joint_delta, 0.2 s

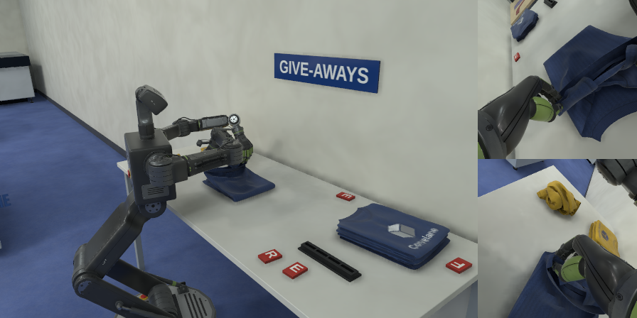R joints 91 -12 -90 76 101 -59 -21, 340 247 97, 3 -7 -100, -27 96 -7, 0, tips 17 45 121, 21 60 126, 5 59 125, -13 54 122, -27 55 109. L joints 84 52 -77 72 109 -79 -56, 541 296 98, -4 10 -99, -27 96 11, 0, tips 16 -45 122, 22 -61 126, 5 -57 125, -13 -51 122, -28 -53 109. Torso joints 336. Base. Camera -125 -1614 828, 30 89 -34, 94 -33 -3

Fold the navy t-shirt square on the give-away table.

R482474485472488509496500t504534478i499473488m500488495r500500499l500500500 L489509484498498514482500t505464477i498528487m500514494r500500500l500500500 T502 B500500500
